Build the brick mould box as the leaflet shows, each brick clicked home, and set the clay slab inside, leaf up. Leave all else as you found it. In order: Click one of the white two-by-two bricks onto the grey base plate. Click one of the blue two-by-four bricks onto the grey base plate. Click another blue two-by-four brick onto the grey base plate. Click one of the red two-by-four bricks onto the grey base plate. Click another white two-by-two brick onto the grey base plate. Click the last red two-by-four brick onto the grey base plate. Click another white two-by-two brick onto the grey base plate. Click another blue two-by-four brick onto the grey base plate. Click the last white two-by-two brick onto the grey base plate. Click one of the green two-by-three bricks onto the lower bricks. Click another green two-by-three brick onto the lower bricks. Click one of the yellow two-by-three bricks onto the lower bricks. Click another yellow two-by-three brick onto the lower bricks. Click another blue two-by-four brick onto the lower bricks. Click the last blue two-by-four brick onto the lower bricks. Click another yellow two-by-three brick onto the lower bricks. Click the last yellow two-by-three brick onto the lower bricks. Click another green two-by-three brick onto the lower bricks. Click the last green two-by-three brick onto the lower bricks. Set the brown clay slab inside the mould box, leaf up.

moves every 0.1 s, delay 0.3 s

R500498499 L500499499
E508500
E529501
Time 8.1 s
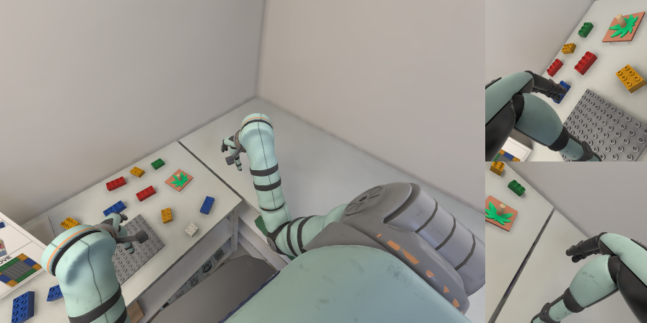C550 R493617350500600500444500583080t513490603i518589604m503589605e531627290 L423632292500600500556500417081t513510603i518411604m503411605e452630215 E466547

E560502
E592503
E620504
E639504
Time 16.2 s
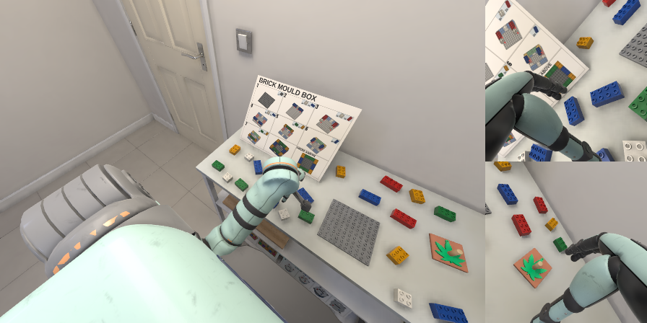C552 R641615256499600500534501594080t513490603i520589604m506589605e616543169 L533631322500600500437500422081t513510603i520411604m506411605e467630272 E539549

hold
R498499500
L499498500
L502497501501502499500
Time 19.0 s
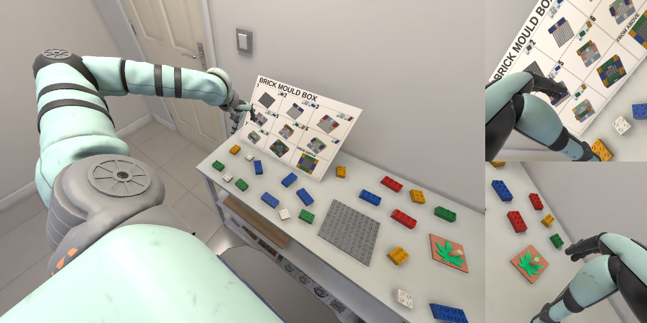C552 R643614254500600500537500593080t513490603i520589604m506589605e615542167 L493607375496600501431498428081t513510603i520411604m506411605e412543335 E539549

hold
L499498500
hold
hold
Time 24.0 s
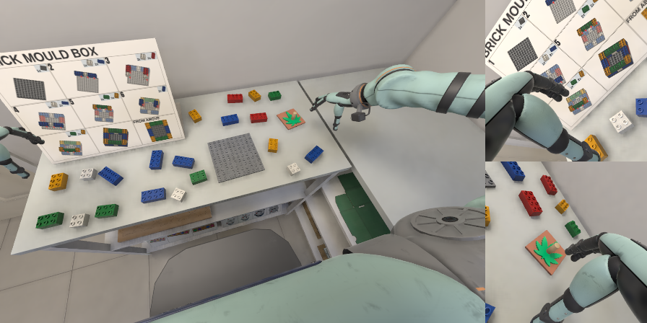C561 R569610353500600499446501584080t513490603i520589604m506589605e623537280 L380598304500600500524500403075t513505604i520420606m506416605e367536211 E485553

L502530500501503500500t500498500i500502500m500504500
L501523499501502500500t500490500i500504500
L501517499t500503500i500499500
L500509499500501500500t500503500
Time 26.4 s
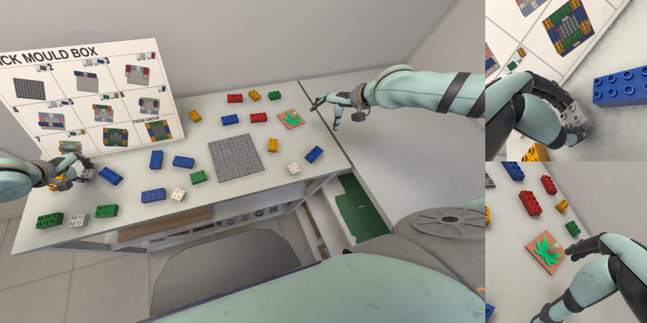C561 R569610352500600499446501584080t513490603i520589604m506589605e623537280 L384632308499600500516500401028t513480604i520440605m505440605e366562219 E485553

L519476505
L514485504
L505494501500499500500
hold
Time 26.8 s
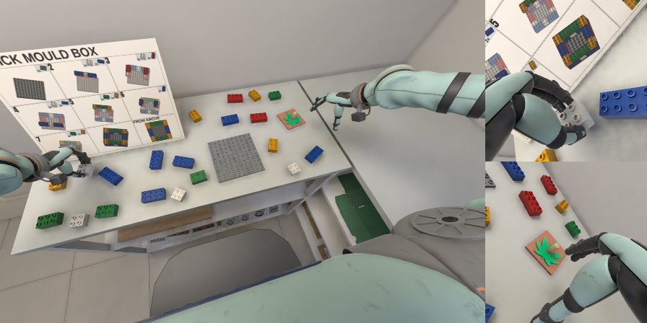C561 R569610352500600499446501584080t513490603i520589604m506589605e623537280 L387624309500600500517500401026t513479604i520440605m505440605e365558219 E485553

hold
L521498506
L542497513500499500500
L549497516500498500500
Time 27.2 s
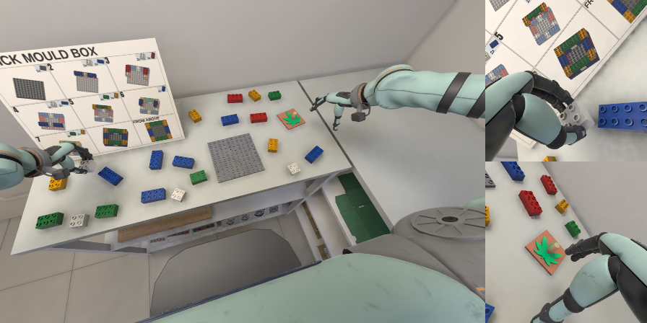C561 R569610352500600499446501584080t513490603i520589604m506589605e623537280 L389621310500600500517500402026t513479604i520441605m505440605e365558220 E485553

L550498517501498500500
L550498516501498500500
L550498516500498500500
L550498515500498500500
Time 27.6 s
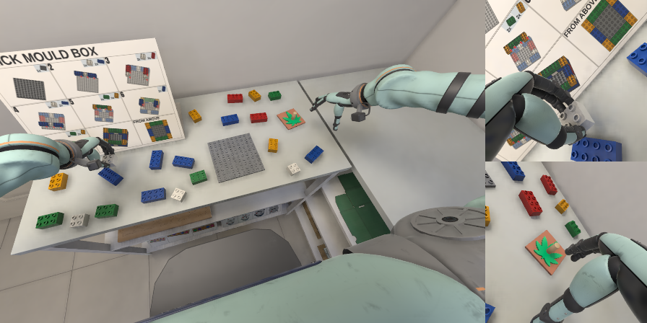C561 R569610352500600499446501584080t513490603i520589604m506589605e623537280 L404621315500600500519500402026t513479604i520441605m505440605e367566230 E485553

L550498515500498500500
L550498516500498500500
L549499516501498500500e535511540
L549499515501498500500
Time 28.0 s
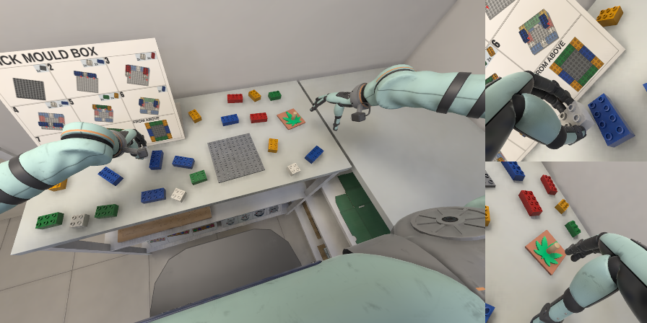C561 R569610352500600499446501584080t513490603i520589604m506589605e623537280 L426621323500600500522500403026t513479604i520441605m505440605e376577248 E485553

L549498515500498500500
L549498515500498499500
L549498516501498499500
L549498516501498500500
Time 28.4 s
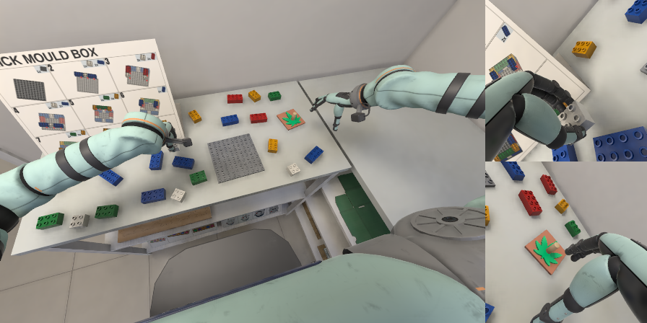C561 R569611352500600499446501584080t513490603i520589604m506589605e623537280 L451621331500600500526500403026t513479604i520441605m505440605e391583266 E485553

L548498515501498500500
L545498514501498499500e544495520
L541499512t504471488i497515495
L533505510501499499500
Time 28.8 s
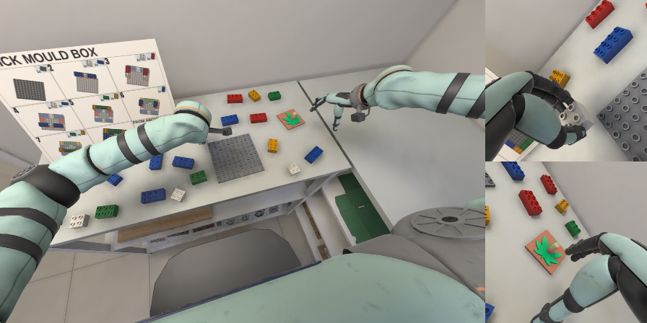C561 R569611352500600499446501584080t513490603i520589604m506589605e623537279 L473621339500600500529500404026t513479604i520441605m505440605e411586279 E485553

L524511508501499500500
L512514504501499500500
L503515500
L499509499
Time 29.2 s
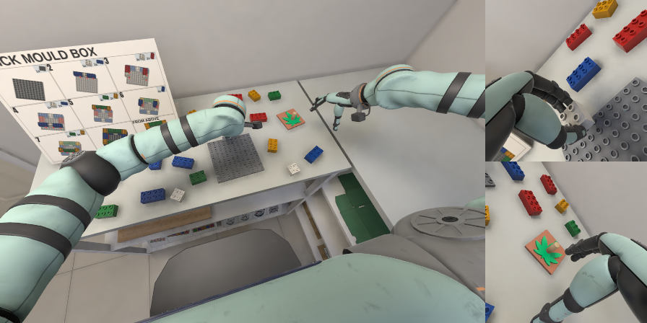C561 R569610352500600499446501584080t513490603i520589604m506589605e622537279 L490623344500600500532500405026t514479604i519440605m505441605e429584285 E485553

L498502499
Lt501472489
hold
hold
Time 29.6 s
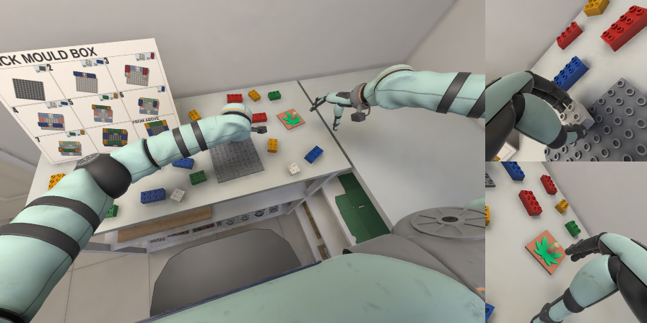C561 R569610352500600499446501584080t513490603i520589604m506589605e623537279 L492628345500600500532500405026t514478604i518440605m505441605e434585285 E485553

hold
L498498499
hold
hold
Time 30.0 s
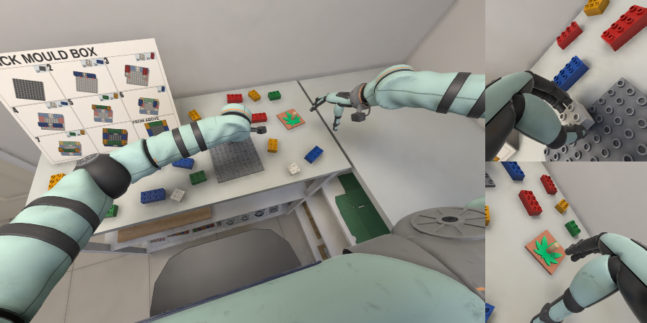C561 R569610352500600499446501584080t513490603i520589604m506589605e623537279 L492628345500600501532501405026t514479604i518440605m505441605e434586285 E485553

hold
L500498496500503500500
L500498494500505501500
R499498498501500500500 L499499496500504501500
hold
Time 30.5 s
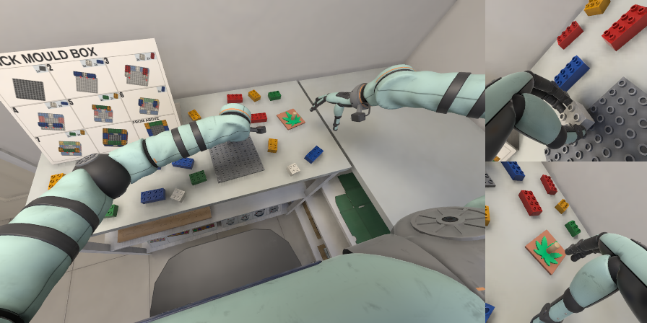C561 R569610352500600499446501584080t513490603i520589604m506589605e623537279 L491628345500600501532501405026t514479604i518440605m505441605e433586285 E485553

Lt500472489i500516496
L500499499
hold
hold
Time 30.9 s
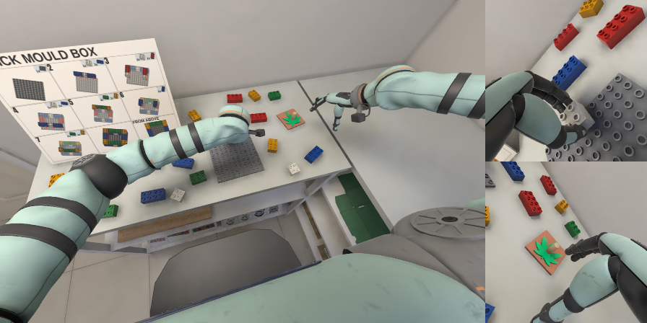C561 R569610352500600500446500584080t513490603i520589604m506589605e623537279 L492628344499600501527501404026t514478604i518440605m505441605e432586285 E485553

R499498499 L500499498500497500500
L500499498500494500500
L500499499
L499500499
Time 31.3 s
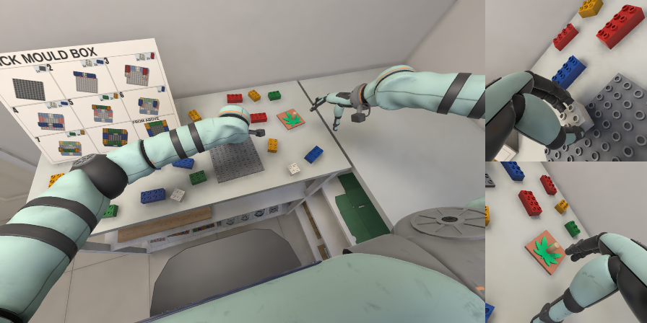C561 R569610352500600500446500584080t513490603i520589604m506589605e623537279 L492629344499600500527501404026t511479604i520441605m505440605e432586285 E485553

Lt504472489
L499500499
L499501499
L499501498
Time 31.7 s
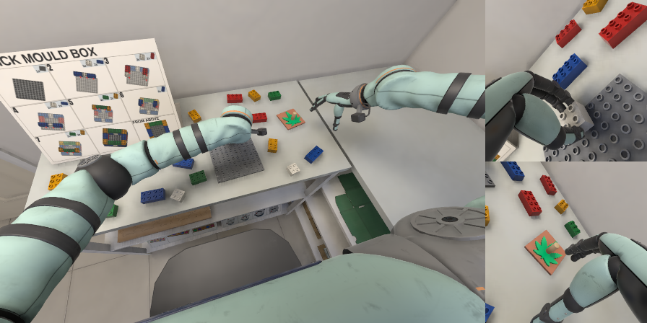C561 R569610352500600500446500584080t513490603i520589604m506589605e622537279 L492629344499600500532501405026t511479604i520441605m505440605e434586285 E485553

L499504498
L500506499
L500507499
L499507499
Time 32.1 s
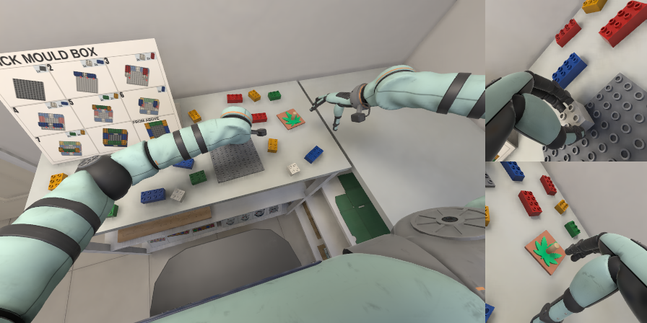C561 R569610352500600500446500584080t513490603i520589604m506589605e623537279 L492630344499600500532501405026t512479604i520441605m505440605e434587285 E485553

L499507499
Lt504471488m500514495
hold
hold
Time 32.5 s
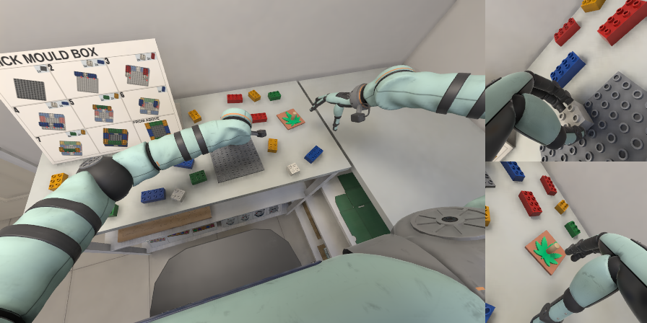C561 R569610353500600500446500584080t513490603i520589604m506589605e623537280 L492631345499600501532501405026t512479604i520441605m505441605e434587285 E485553

L499502498t502484496i499507498m500507498e500498501
L499498498t499500500i500500501m499500500
L500497499t499501500i500499500m500499500
Lt500501500i500499500m500499500
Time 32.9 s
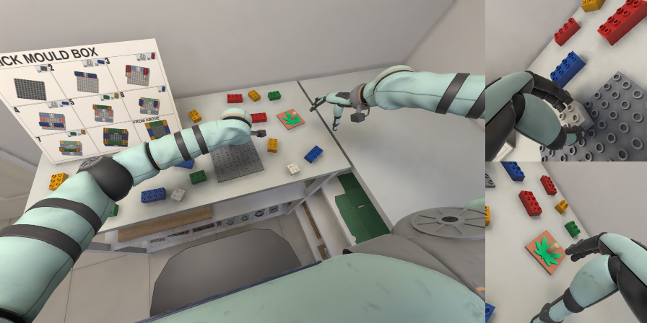C561 R569610353500600500446500584080t513490603i520589604m506589605e623537280 L492631345499600501532501405026t512479604i520441605m505441604e434587285 E485553

L499496498t500501500i500498500m500498500
L499493498t500502500i500497500m500498500
L499485498t500510500i500492500m500491500
L498477498500501500500t500505500i500497500m500496500
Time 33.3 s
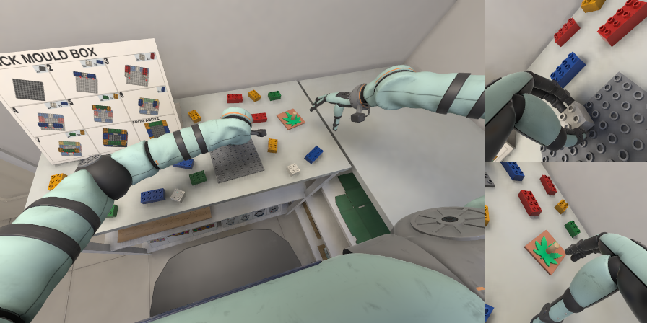C561 R569611352500600500446500584080t513490603i520589604m506589605e623537279 L492630344499600500532501405030t512482604i520439605m505439605e434586285 E485553

L489472495500504500500t501508500i500493500m500492500
L478473490500508500500
L463482485500511500500m500497500e455495492
L452491480500512500500
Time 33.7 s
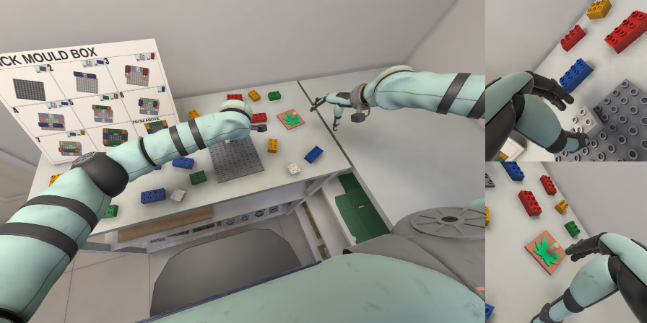C561 R569611352500600500446500584080t513490603i520589604m506589605e623537279 L491623344499600500531501405042t512488604i520434605m505433605e433585285 E485553

L448496478499512500500
L447499478499513500500
L447500478499513500500
L448500478499513500500
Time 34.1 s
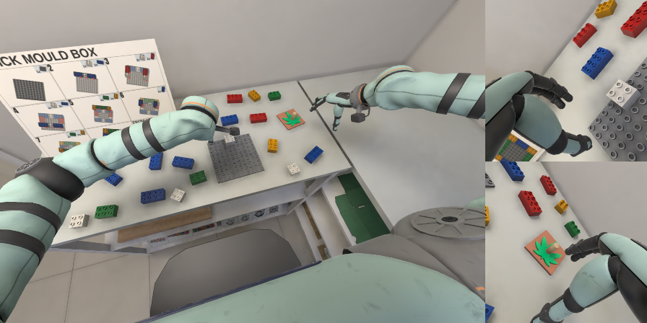C561 R569611352500600500446500584080t513490603i520589604m506589605e623537279 L474617337499600501515501401050t513491604i520429606m505429605e414583281 E485553

L448499478499513500500
L447499478499513500500
L447500478500513500500
L447500479500513500500
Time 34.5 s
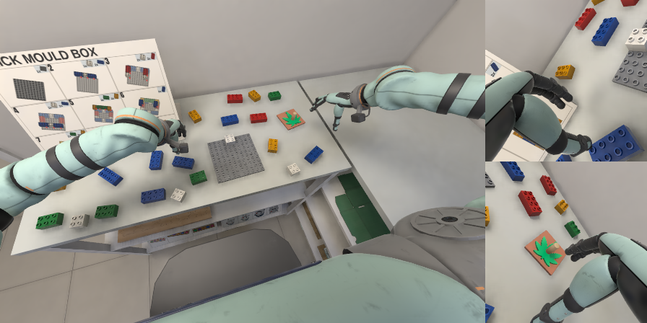C561 R569611352500600500446500584080t513490603i520589604m506589605e623537279 L452617328500600501495501400050t513492604i520429606m505429605e390582266 E485553

L447499479499513500500
L448499478499513500500
L450499479500512500500
L454500482500511500500
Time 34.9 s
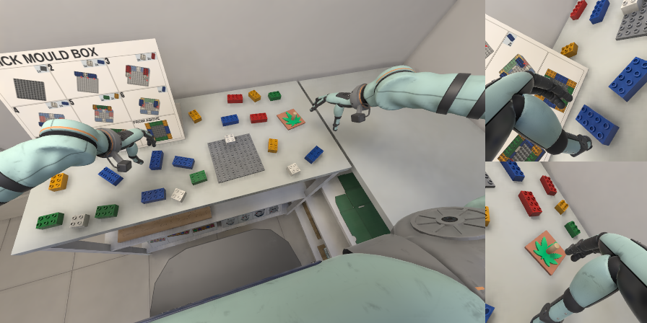C561 R569611352500600500446500584080t513490603i520589604m506589605e623537280 L429617319500600501475501403050t513492604i520429606m505429605e373574244 E485553

L461503484499510500500
L469508487499508500500
L481513492500506500500
L492515496500504500500
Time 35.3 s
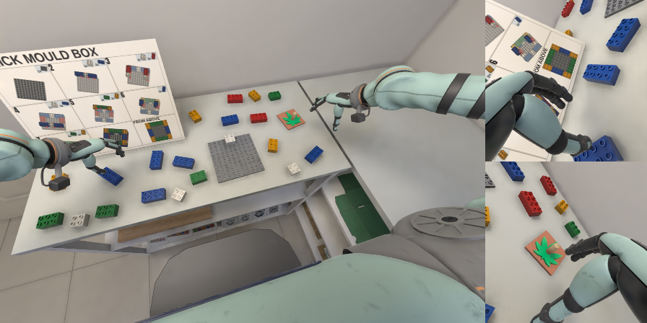C561 R569611352500600500446500584080t513490603i520589604m506589605e623537280 L410617311500600501459501409050t513492604i520429606m505429605e366561226 E485553

L498510498
hold
hold
hold
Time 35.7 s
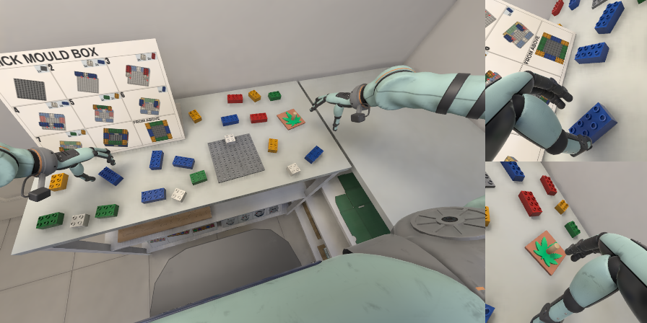C561 R569611352500600500446500584080t513490603i520589604m506589605e623537280 L401623307501600500451501413050t513492604i520429606m505429605e366560221 E485553

hold
hold
L501499500
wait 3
L500506499500501500500t500498500
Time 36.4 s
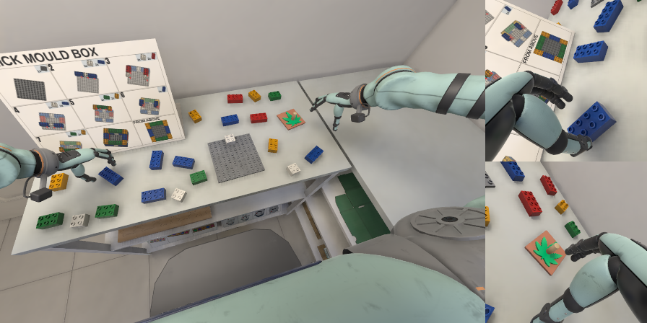C561 R569611352500600500446500584080t513490603i520589604m506589605e623537280 L401624308500600500451500413050t513492604i520429606m505429605e366561221 E485553

L499513499t500492500i499503500m500503500
L499515499t500497500i500502500m500502500
L499515499t500495500
L500510499t501487498i500507499m500507499
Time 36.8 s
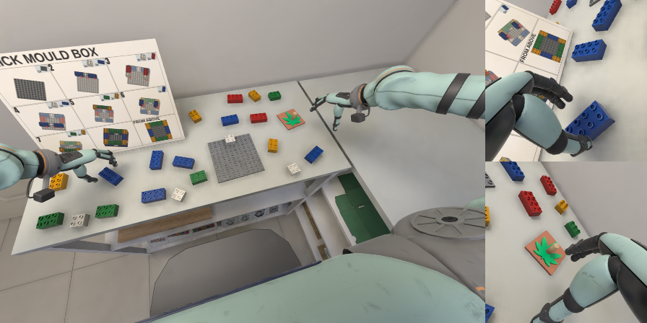C561 R569611352500600500446500584080t513490603i520589604m506589605e623537280 L401626308500600500450500413049t513491604i520429606m505429605e366561222 E485553

L500505499t500496500i500505500m500505500
L500502499t500497500i500505500
Lt499499501i500504500m500504501
Li500505500
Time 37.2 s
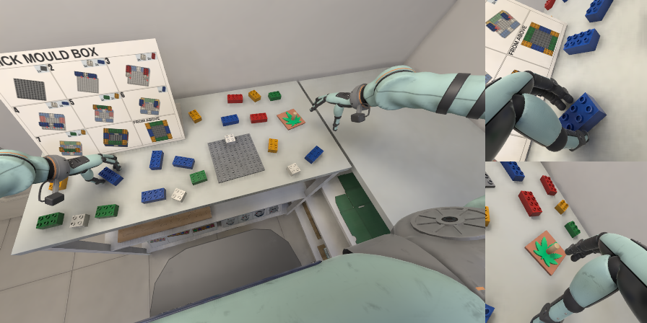C561 R569611352500600500446500584080t513490603i520589604m506589605e623537280 L400632308500600500450500413040t513485604i520432605m505432605e366565222 E485553

Lt500497500i500505500m500504500
Lt500501500i499500500
L501497499t501488497i499505499m500505498
L501489498t502477492i499510497m500510496
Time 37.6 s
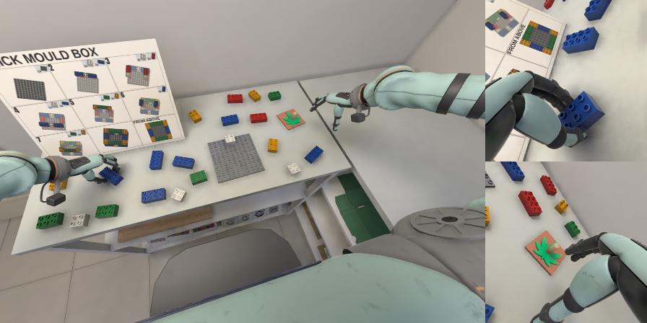C561 R569611352500600500446500584080t513490603i520589604m506589605e623537280 L400632308500600500450500413030t513481605i520438605m505438605e366566222 E485553

L501480499500498500500t503469488i499515496m500513495
L507473502500494500500m500513495
L516471506500491500500i498515496m499514495
L529478511500490500500
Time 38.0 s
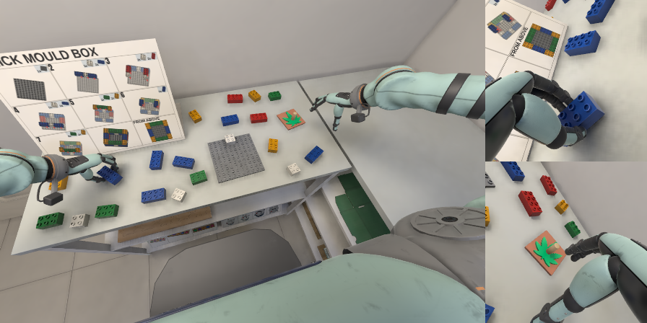C561 R569611352500600500446500584080t513490603i520589604m506589605e623537280 L401629307500600500450500413027t513479604i520440605m505440605e366565222 E485553

L537486515500489500500
L526492510501492500500
L509496503
hold
